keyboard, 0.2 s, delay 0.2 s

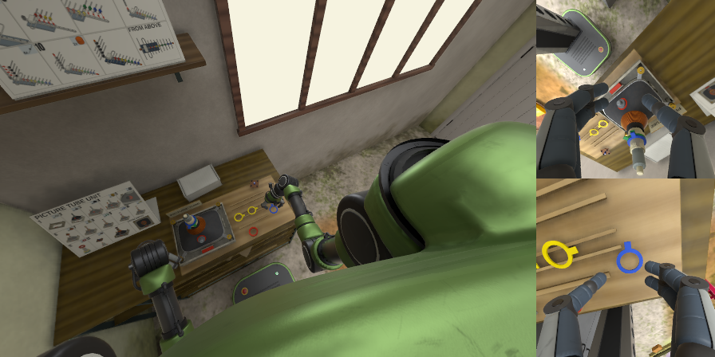R 26 947 398, 0 100 0, 96 0 28, 53, tips 0 -36 145, 12 34 147, -12 34 147. L -381 747 100, 0 100 0, -92 0 40, 46, tips 0 31 145, 12 -31 147, -12 -31 146. Base. Camera 1820, 0 85 52, 100 0 0

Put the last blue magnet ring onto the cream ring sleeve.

-
